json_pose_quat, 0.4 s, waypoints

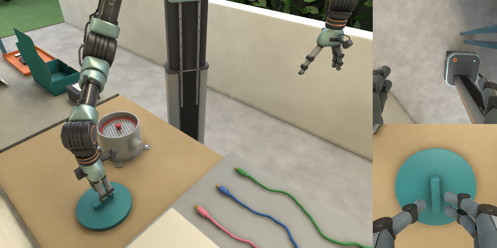R 470 -449 79, -1 0 -100, 86 52 0, 27, tips 0 -22 146, 12 22 146, -12 22 147. L 330 376 307, 0 0 -100, 0 -100 0, 126, tips 0 75 145, 12 -74 147, -12 -74 147. Base. Camera 1024 -330 752, -75 22 -63, 28 96 -1
{"right": {"position": [0.470, -0.449, 0.079], "rotation": [0.003, -0.491, -0.871, 0.000], "gripper": 0.027, "thumb": [0.000, -0.022, 0.146], "index": [0.012, 0.022, 0.146], "middle": [-0.012, 0.022, 0.147]}, "left": {"position": [0.330, 0.376, 0.307], "rotation": [0.001, 1.000, 0.000, -0.001], "gripper": 0.126, "thumb": [0.000, 0.075, 0.145], "index": [0.012, -0.074, 0.147], "middle": [-0.012, -0.074, 0.147]}, "base": [0.000, 0.000, 0.000]}

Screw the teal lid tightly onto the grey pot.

{"right": {"position": [0.472, -0.450, 0.036], "rotation": [-0.001, -0.495, -0.869, 0.001], "gripper": 0.028, "thumb": [0.000, -0.023, 0.146]}, "left": {"position": [0.330, 0.377, 0.307], "rotation": [0.000, 1.000, 0.000, -0.001]}}
